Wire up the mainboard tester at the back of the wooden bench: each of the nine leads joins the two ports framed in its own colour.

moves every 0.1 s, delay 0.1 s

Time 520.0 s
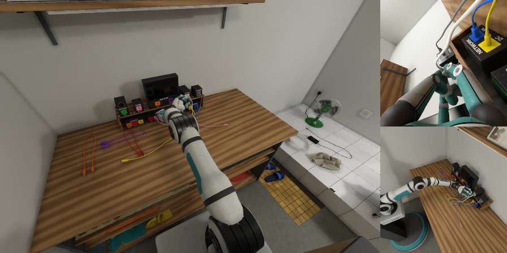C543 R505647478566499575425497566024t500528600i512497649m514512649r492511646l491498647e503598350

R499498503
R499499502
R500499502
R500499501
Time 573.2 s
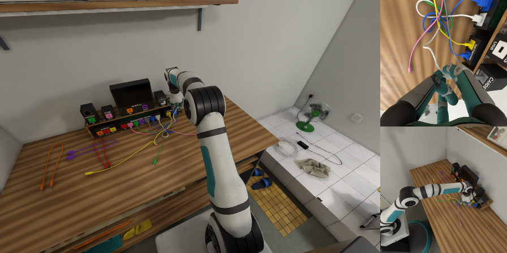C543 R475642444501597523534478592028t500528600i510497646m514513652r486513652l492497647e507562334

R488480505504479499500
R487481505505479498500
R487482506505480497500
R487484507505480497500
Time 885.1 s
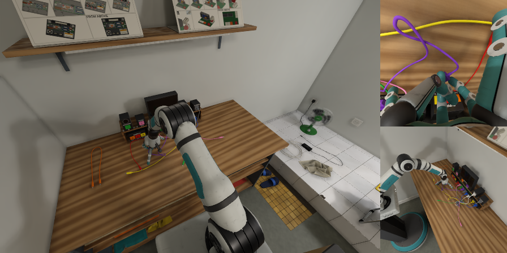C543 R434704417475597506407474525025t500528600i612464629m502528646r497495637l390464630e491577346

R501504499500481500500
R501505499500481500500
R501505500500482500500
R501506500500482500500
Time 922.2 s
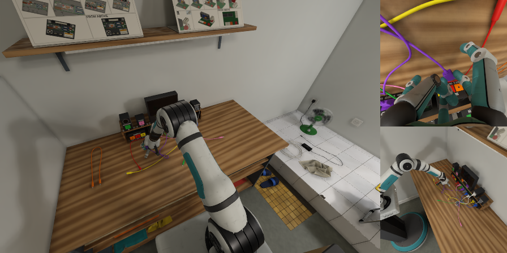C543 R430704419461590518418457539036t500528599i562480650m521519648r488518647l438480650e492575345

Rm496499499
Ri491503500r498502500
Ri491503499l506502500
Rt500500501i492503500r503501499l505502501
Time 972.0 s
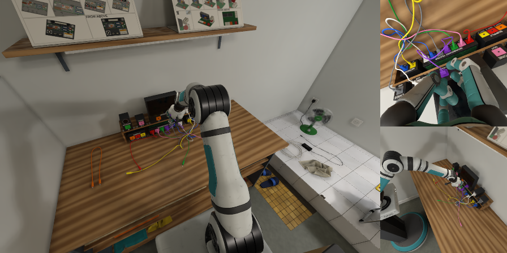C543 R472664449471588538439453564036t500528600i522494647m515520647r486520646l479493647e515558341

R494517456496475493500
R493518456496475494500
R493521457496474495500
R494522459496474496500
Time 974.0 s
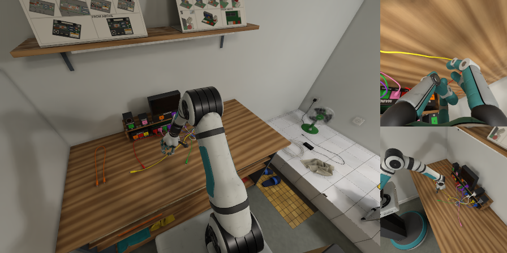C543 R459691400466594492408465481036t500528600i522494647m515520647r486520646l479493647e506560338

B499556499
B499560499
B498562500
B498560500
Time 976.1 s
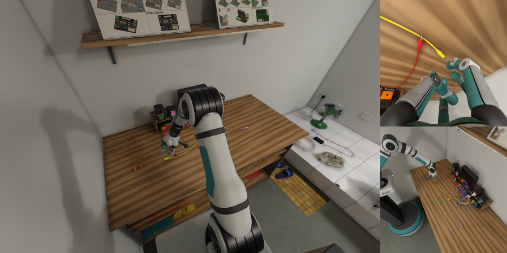C543 R463692398466594493408466481036t500528600i522494647m515520647r486520646l479493647e509561335

R501517500e500519500
R501511500e500514500
hold
hold
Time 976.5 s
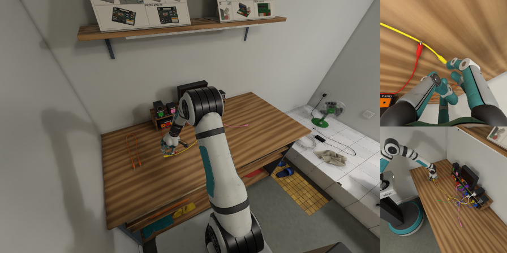C543 R467692398467594492408466480036t500528600i522494647m515520647r486520646l479493647e513561335

hold
hold
hold
Ri512495499l488496499
Ri517494502l483495502
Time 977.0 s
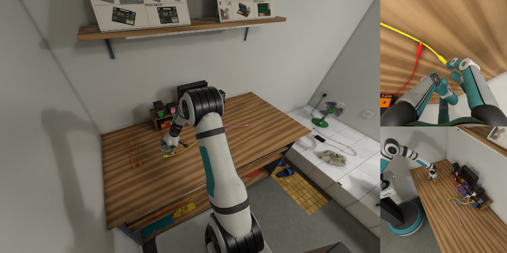C543 R463692399467594492408466481036t500528600i522494647m515520647r486520646l479493647e508561336

Ri526491506l474492506
Ri526492504l474492504
Ri527491502l474491502
Ri527491498l473491498
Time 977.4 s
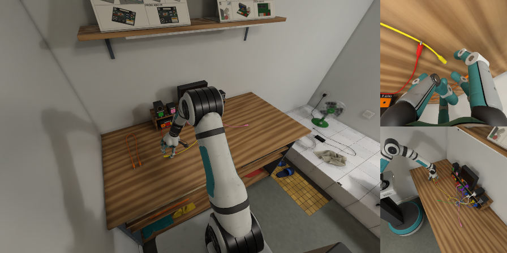C543 R463692399467594492408466481036t500528600i549484651m515520647r486520646l452485651e508561336

Ri527491496l473491496
Ri527491493l473491493
Ri526492491l474491491
Ri525492488l475492488
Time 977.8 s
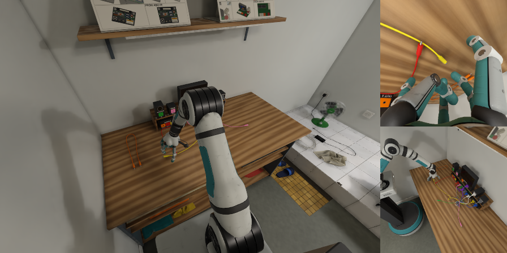C543 R463692399467594492408466481036t500528600i577475648m515520647r486520646l424475648e508561336

Ri524492486l476492486
Ri519494487l480494487
hold
Ri506498495l493498495
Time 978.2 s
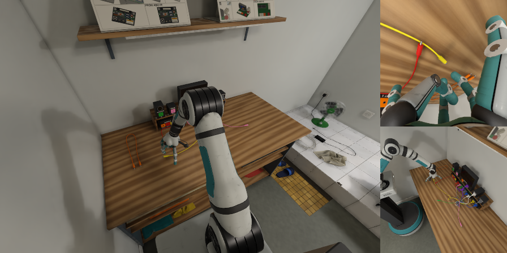C543 R463692399467594492408466481036t500528600i608465633m515520647r486520646l393465632e508561336

hold
hold
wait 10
R502508499
R504517500
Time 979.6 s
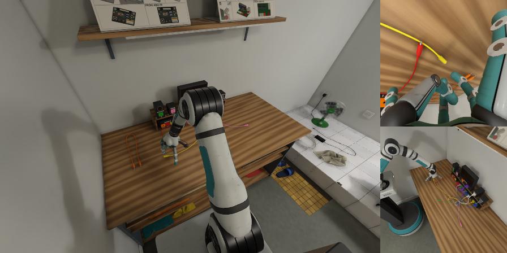C543 R463692399467594492408466481036t500528600i611464629m515520647r486520646l388464629e508561336

R505521500
R504519501501500500500
R503517500
R502516499
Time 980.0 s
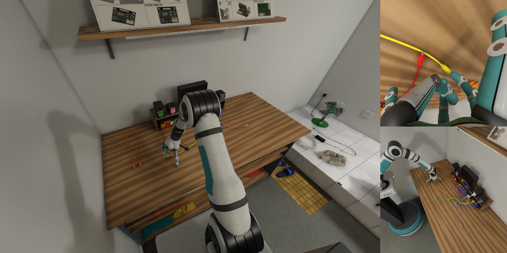C543 R464701400467594493408466481036t500528600i611464629m515520647r486520646l388464629e508566340

R501512499
R501507499
R501503500
R501502500
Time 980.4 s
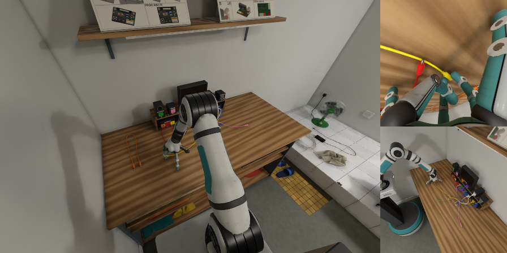C543 R464706400467594493408466481036t500528600i611464629m515520647r486520646l388464629e507569342

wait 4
R501500500
R501501500
hold
Rm499500499
Rm499499498
Rm498499498
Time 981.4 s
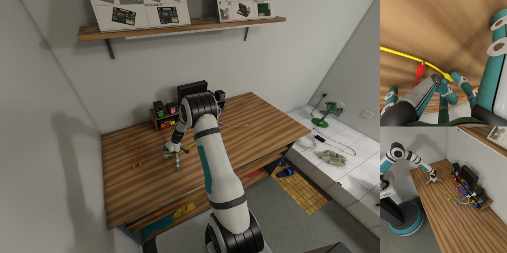C543 R468707399467594493408466480036t500528600i612464629m515520647r486520646l388464629e511569342

Rl501500500
Rm500500501l502500501
Ri499500500m497496500r503496500
Ri499499501l500499500
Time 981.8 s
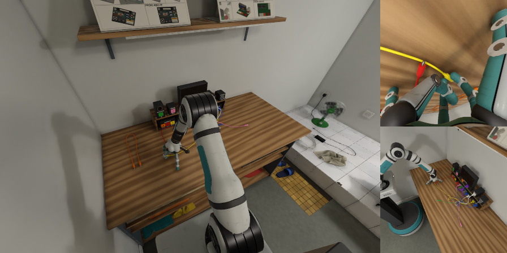C543 R464707400467594493408466481035t500528600i612464629m513519645r486520646l389464630e507570343

Ri499499501m498496501l499498499
Ri500499500m498495500r502496500l497498498
Rr502496500l499499499
Ri499500501m498495500r503496500l500501500
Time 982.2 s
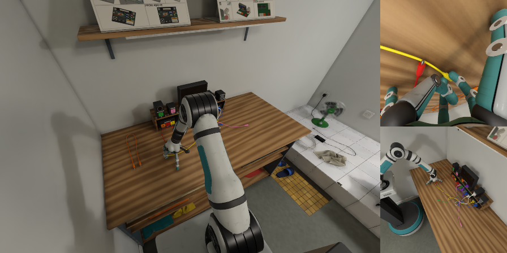C543 R468707399467594493408466480030t500528600i611463630m511516646r487518647l388463629e511569342

Ri500501500r503496500
hold
Rm496495499r504495499
Ri501500499m495496499r505495498
Rr506495498
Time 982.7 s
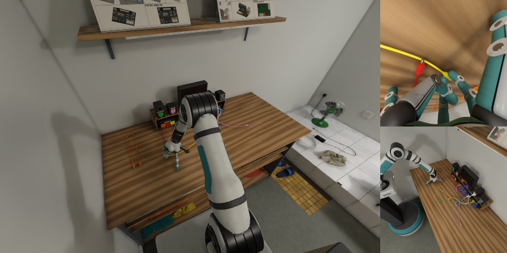C543 R468706399466594493408465480028t500528600i611464630m511514648r488516649l389464629e511569342

Rm495496498r507494496
Rm496497499r509493495
Rr509493495
Rr510494495
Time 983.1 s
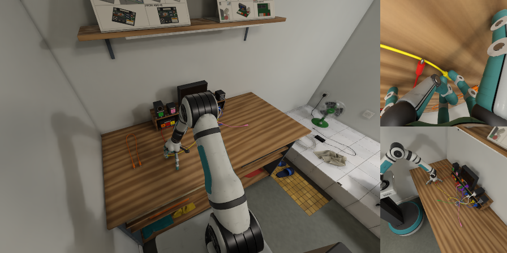C543 R468706399466594493408465480026t500528600i612464629m511514649r489514648l389464629e511569342

R502503498r510494495
R502502498r511495495
Rm497498499
R501501498r512496495
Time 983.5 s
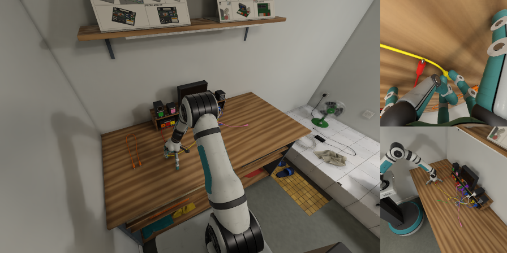C543 R464706400466594493408465481025t500528600i612464629m512514649r490513648l389464629e507569343

hold
R501501498r511496495
Rr511497495
Rm497499499
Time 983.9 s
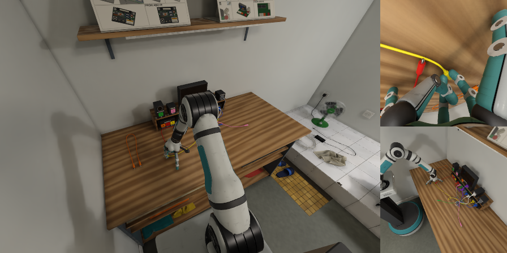C543 R464706400466594493408466481025t500528600i612464629m513513649r491511647l389464629e507569343

Rr510498496
hold
hold
R501500498
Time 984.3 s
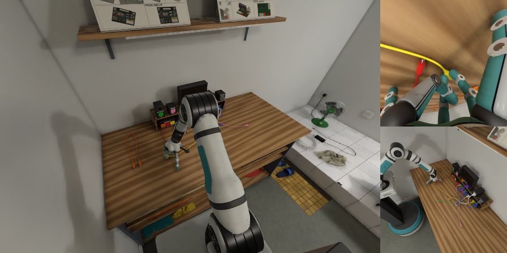C543 R464706400466594493408466481025t500528600i612464629m514513649r492512647l389464629e507569343

R501499499r499500500
R501499499r498499500
R501498499r497499499
R501497499
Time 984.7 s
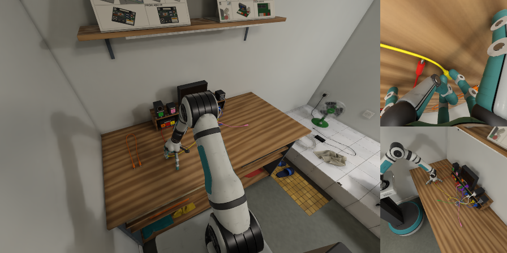C543 R464706400467594493408466481025t500528600i612464629m514513649r491512647l389464629e507569342

R501497500r502499498
R501497500r505500499
Rr507500499
Rr509501500
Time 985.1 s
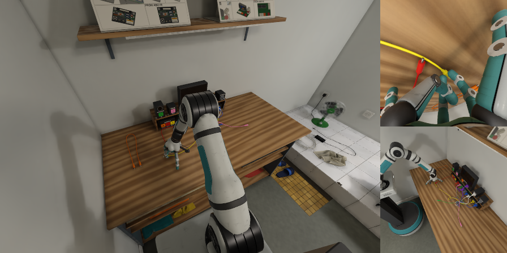C543 R464705400467594493408466481024t500528600i612464629m511513649r491511646l389464629e507568342

Rm497500500
Rm497499499
Rm496499499r505500499
Rm502502500r500506500
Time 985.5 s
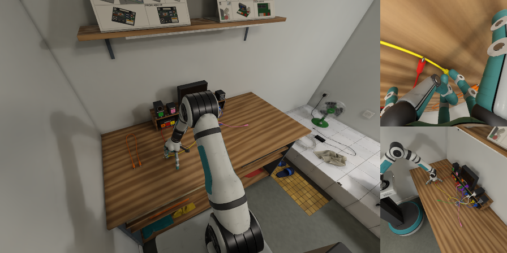C543 R468705399467594493408466480024t500528600i612464629m514513650r494512647l389464629e511568341

Rm502504500r499505500
Rm502505500r498505500
Rm502505501r496503500
Rm500502500r495502500
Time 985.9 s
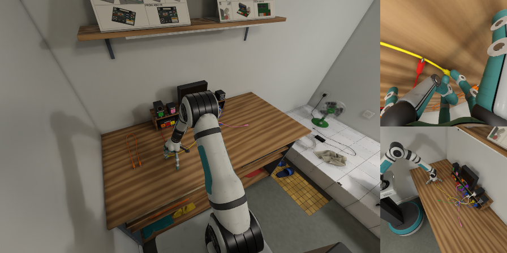C543 R464705400467594493408466481030t500528600i612464629m515517649r493517647l389464629e507568342

Rm500502499r495502500
Rm500503499r496502500
hold
Rm500502499r498501500
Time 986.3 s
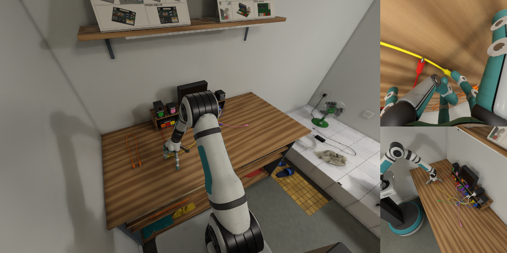C543 R464705400467594493408466481034t500528600i612464629m515519649r487519647l389464629e507568342

hold
Rm499499499
Rm499499499
hold
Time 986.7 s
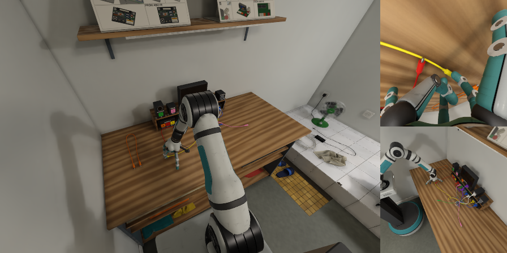C543 R464705400467594493408466481035t500528600i612464629m515520648r486520647l389464629e507568342

hold
hold
hold
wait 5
R501498499500498500500
